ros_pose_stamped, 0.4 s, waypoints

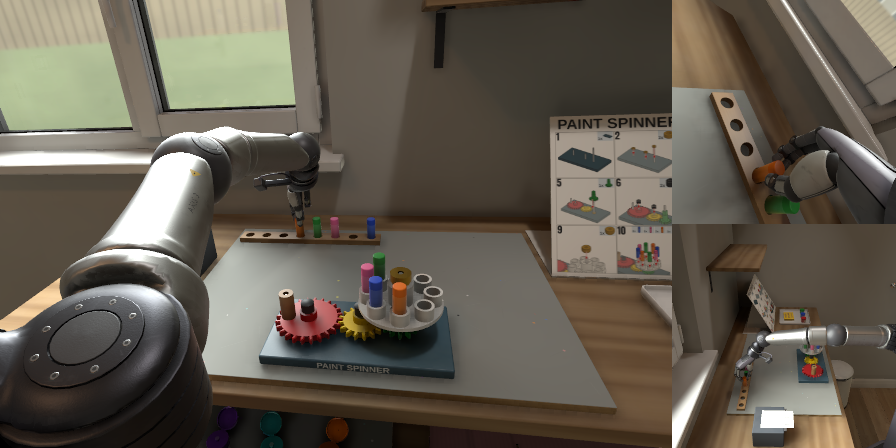R 666 -391 65, 0 0 -100, 99 -12 0, 13, tips 13 27 104, 20 53 105, 5 52 105, -8 34 53. Base. Camera -146 -245 435, 87 -25 -43, -30 -95 -6
pose: {position: {x: 0.6665, y: -0.3910, z: 0.0649}, orientation: {x: 0.748, y: 0.663, z: -0.002, w: 0.000}}
gripper: {position: 0.0128}
thumb: {thumb_x: 0.0126, thumb_y: 0.0270, thumb_z: 0.1043}
index: {index_x: 0.0197, index_y: 0.0527, index_z: 0.1053}
middle: {middle_x: 0.0050, middle_y: 0.0520, middle_z: 0.1048}
ring: {ring_x: -0.0082, ring_y: 0.0337, ring_z: 0.0527}
base: {forward: 0.0000, left: 0.0000, turn_left: 0.000}

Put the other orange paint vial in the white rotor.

pose: {position: {x: 0.6660, y: -0.3919, z: 0.0717}, orientation: {x: 0.748, y: 0.663, z: -0.002, w: 0.000}}
gripper: {position: 0.0000}
thumb: {thumb_x: 0.0127, thumb_y: 0.0306, thumb_z: 0.1031}
index: {index_x: 0.0196, index_y: 0.0509, index_z: 0.1044}
middle: {middle_x: 0.0050, middle_y: 0.0502, middle_z: 0.1045}
ring: {ring_x: -0.0082, ring_y: 0.0342, ring_z: 0.0513}
